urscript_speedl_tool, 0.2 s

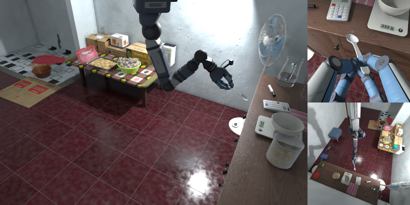R 451 612 1013, 74 64 -18, -61 54 -58, 0, tips 0 -3 143, 7 0 145, -3 7 145, -9 -1 145. Base. Camera 1172, 1 59 81, 100 -2 0

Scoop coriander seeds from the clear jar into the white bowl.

speedl(in_tool([0.000, 0.000, 0.000, 0.00, 0.00, 0.00]), a=5)
rq_move(255)
set_thumb([0.000, 0.000, 0.000])
set_index([0.000, 0.000, 0.000])
set_middle([0.000, 0.000, 0.000])
set_ring([0.000, 0.000, 0.000])
set_base([-0.060, -0.205, -0.38])
